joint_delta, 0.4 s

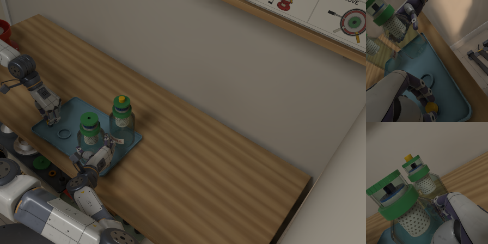R joints 84 79 -128 143 -49 -38 -172, 409 -135 91, 29 90 -32, 96 -28 8, 88, tips 15 -1 124, 21 104 125, 4 100 125, -13 97 122, -28 97 106. L joints 106 54 -121 129 94 -34 -12, 391 106 36, 0 0 -100, -18 98 0, 14, tips 15 -32 124, 24 -60 125, 6 -61 125, -10 -40 61, -21 -40 56. Torso joints 591. Base. Camera -77 -850 1111, 56 40 -72, 66 -74 11

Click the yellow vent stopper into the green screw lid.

R499500500499496500502485t499529499i501493502m500488500r500495501l500501500 L594464538526505462674486t501484496i498507498m499508497r500500497l500499497
